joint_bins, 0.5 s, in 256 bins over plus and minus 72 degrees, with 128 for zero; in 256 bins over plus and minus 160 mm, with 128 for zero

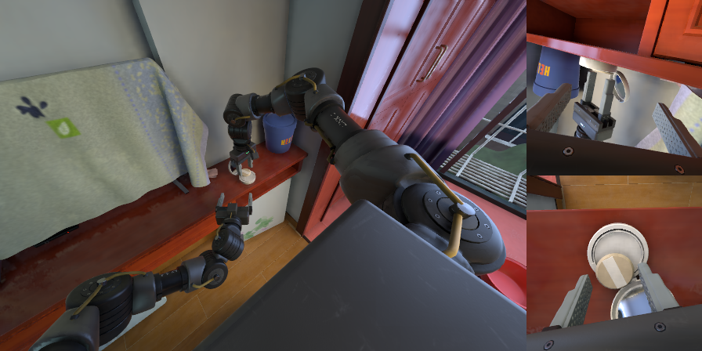R joints 95 31 -118 72 -67 12 120, 608 -336 45, -1 0 -100, -21 98 0, 57. L joints 53 -8 -118 79 51 -47 52, 505 -223 41, 78 -61 -18, 62 79 0, 100. Torso joints 680. Camera 113 -49 611, 53 -42 -73, -62 -79 0

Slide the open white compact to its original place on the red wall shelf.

126 127 128 126 130 127 127 132 128 128 128 128 128 128 128 231 128
